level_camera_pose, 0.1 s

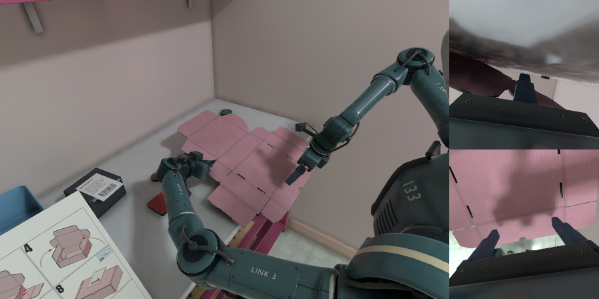R 229 544 626, -34 91 24, 57 0 82, 110. L -62 543 679, 50 45 74, -83 0 56, 0. Base. Camera 1359, -1 58 81, 100 2 0
R557636407466591524557500582110 L485636420550545574417500556000 B500500500

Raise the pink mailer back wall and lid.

R547633410457585530557500582110 L484636420
